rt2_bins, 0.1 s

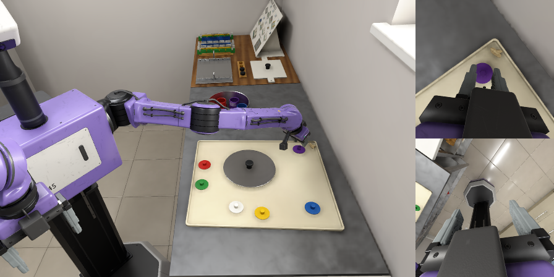R 401 -137 369, 0 0 -100, 0 -100 0, 94. L 478 770 60, 7 53 -85, 99 -13 0, 32. Base. Camera 840 -132 857, -54 54 -64, 74 67 -6

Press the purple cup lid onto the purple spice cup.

0 128 128 128 128 128 128 0 128 128 126 128 128 128 168 128 128 128
